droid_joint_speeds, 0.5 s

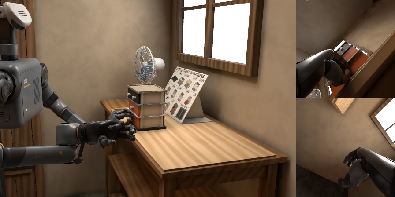R joints -1 73 -33 128 -52 -72 21, 517 -357 939, 52 -85 12, 83 53 15, 50, tips 17 14 124, 27 80 125, 6 80 125, -13 40 67. L joints -11 56 -31 92 -110 -74 141, 505 353 799, 95 31 0, -7 22 -97, 21, tips 16 -29 123, 25 -66 125, 6 -66 125, -13 -40 67. Torso joints 516. Base. Camera 589 -1274 1262, 1 98 -21, 100 0 1

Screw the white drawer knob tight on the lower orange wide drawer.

[0.00, 0.00, 0.00, 0.00, 0.00, 0.00, 0.00, 0.48, 0.000, 0.000, 0.000, 0.000, 0.000, 0.000, 0.000, 0.000, 0.000, 0.000, 0.000, 0.000, 0.00, 0.00, 0.00, 0.00, 0.00, 0.00, 0.00, 0.88, -0.001, -0.001, -0.001, -0.001, 0.005, 0.000, 0.000, 0.017, -0.001, 0.000, 0.000, 0.000, 0.000, 0.000, 0.000, -0.002]
